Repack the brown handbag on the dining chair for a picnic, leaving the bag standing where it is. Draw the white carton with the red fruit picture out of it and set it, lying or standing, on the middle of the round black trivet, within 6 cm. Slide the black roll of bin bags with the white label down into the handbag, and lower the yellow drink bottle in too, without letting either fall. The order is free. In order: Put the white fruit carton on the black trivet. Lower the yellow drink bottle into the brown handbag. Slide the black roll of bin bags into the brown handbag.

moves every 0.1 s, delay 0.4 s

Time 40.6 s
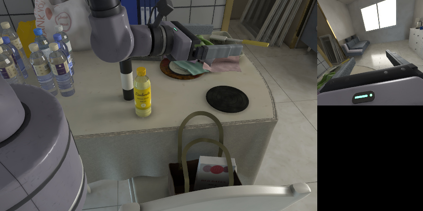C541 R540564385591516537538499407110e460476353

hold
R500502500501500502500
R500506500503499504500
R501512501506498507500
R502517501509498511496
R501519501510498514500
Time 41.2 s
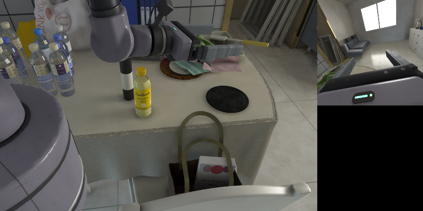C541 R540565385591517537538500407110e460476352

R501520501509497514500
R501522502509497515500
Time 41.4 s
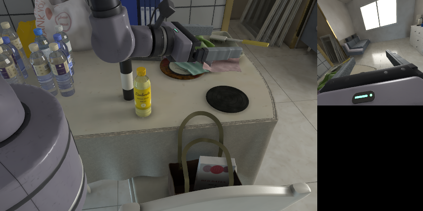C541 R540567385590520539539506408110e461476352

R501523502509498516495
R501523502508498516500
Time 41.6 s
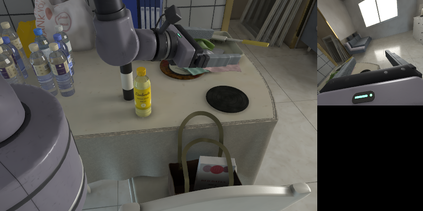C541 R540571386587525542539517410106e462477350

R500524501507498517500
R500526501505498517500
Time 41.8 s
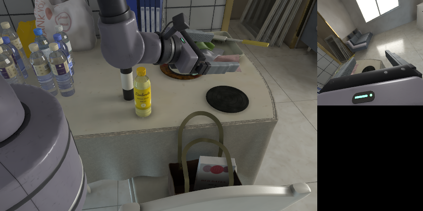C541 R541576386583531546539528412106e464478349

R500526501504498517495
R500527501503499518500
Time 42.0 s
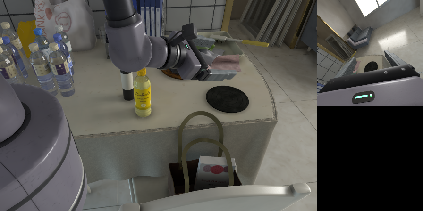C541 R541581387578538549536538415101e466479347

R500529501501499518497
R500531500499499518500
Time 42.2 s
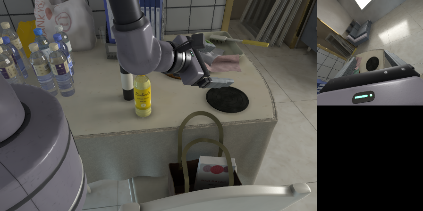C541 R541587387572545552532546417101e468480346

R500532500497499518497
R500533499495500517500
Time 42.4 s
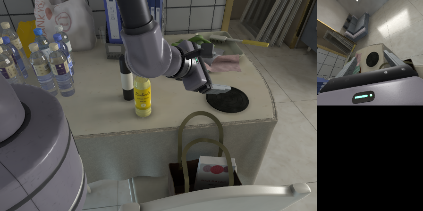C541 R541591387567550554528551418096e469481345

R499535499492501516497
R499536498489501515500
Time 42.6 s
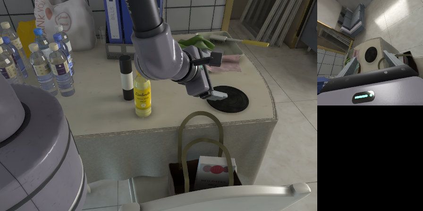C541 R541600387558561555519555419093e473484344

R500536497487501513496
R501536497485502509500
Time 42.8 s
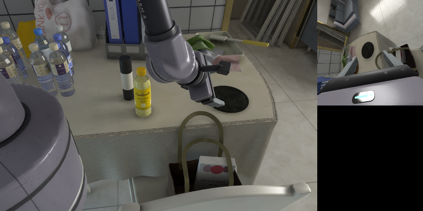C541 R541607387549569553512554417090e475487345

R500537497483503507497
R500536497482503504500
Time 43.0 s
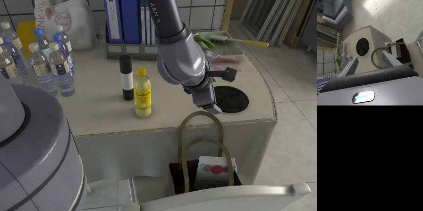C541 R541615387541578547506549413087e478491347

R502535496482503500496
R500531496484503499500
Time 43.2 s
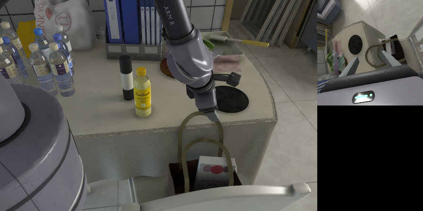C541 R541623386536585538501540408083e480495351

R500523498489502498500
R502516500492501496500
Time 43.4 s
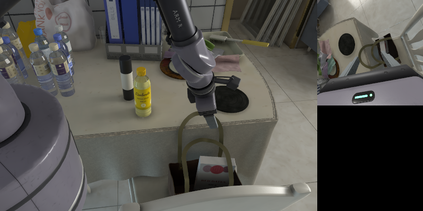C541 R542631385533591525498528404080e482500356

R502515499493501495500
R501517499493501495495
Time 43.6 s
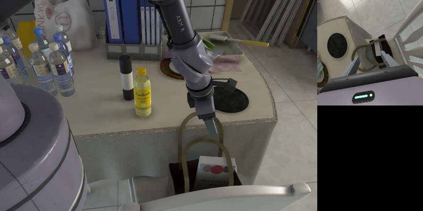C541 R542639384534593514496516401076e484505361

R502526498492502492500
R503536499491502488497
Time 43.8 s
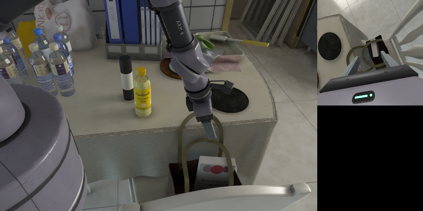C541 R542642384536593508495510401076e484508364

R504540500493502485500
R504538501497501484500
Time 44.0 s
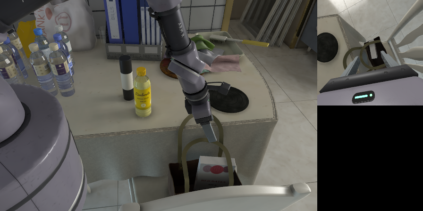C541 R543646383539592503495505400071e485512367

R502530501501500487500
R501520501502500491500
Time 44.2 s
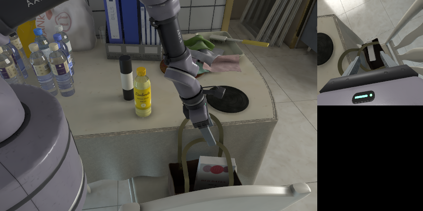C541 R544654383546588496493499400068e486520372

R499510501
R499504500501500498497
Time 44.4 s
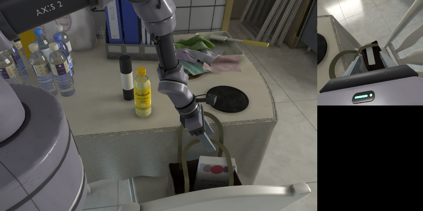C541 R545662383556583493492497400068e486530376

R499501499501500500497
hold
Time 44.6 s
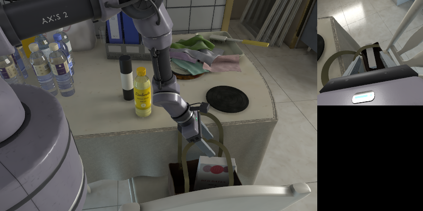C541 R546667383562579494491499400068e487536377

hold
hold
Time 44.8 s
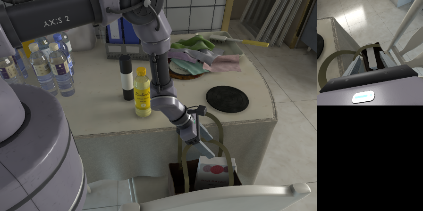C541 R546667383563578495491500400068e487537377

hold
R502508500
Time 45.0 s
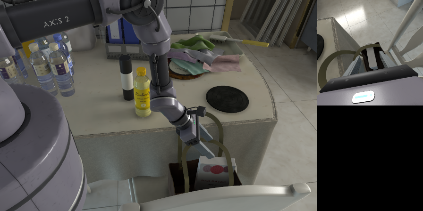C541 R545668383563578495491501400065e487537377

R505517499
R507526499
R509533499
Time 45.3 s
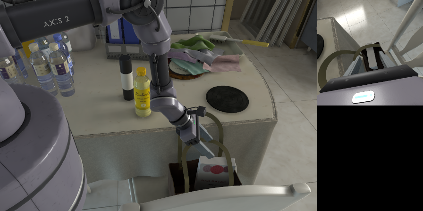C541 R545668383562578495491500400065e487537377

R511538499500500499500
R512538499
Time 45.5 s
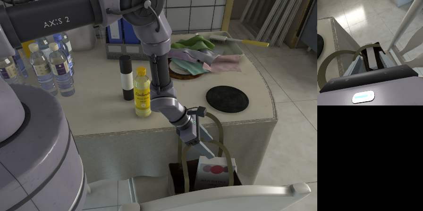C541 R546670383562578495491500400065e487541377

R511532499500500500500
R511524499
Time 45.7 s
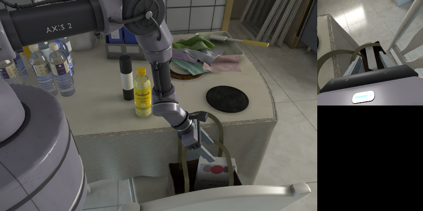C541 R548676383562578495491500400065e488548376

R510517500
R508513500
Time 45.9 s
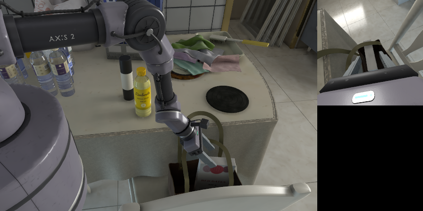C541 R551685383562578494491500400065e488558375

R505507500
hold
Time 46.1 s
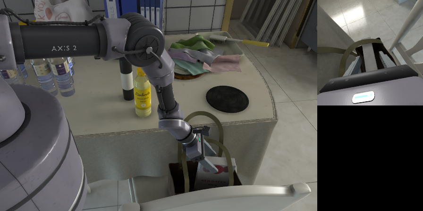C541 R553691382562578494491499400065e487564373

hold
R500500500500500500460
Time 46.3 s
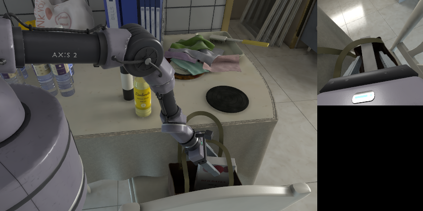C541 R555695382562578494491500400065e486568372

R500500500500500500460
R500500500500500500460
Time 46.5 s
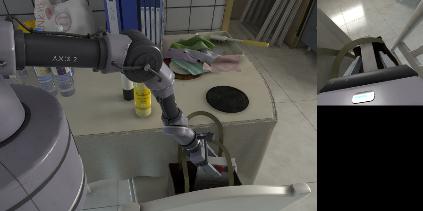C541 R556696382562578494491500400065e486569372

R500500500500500500460
R500500500500500500464
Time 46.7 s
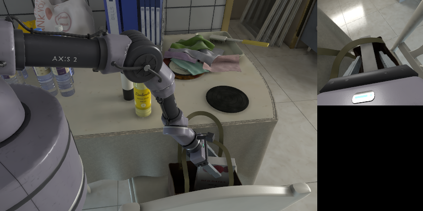C541 R556696382562578494491500400065e486569372

hold
hold
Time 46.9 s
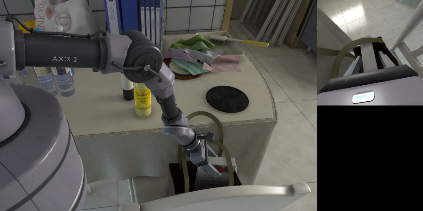C541 R556696382562578494491500400042e486569372

hold
hold
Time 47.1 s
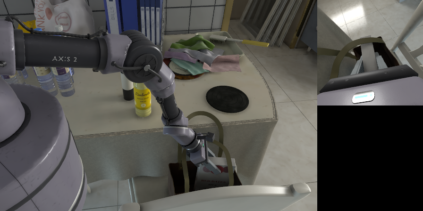C541 R556696382562578494491500400036e486569372

hold
R495494498
R488488496
R481486493
R475485492
R480475494
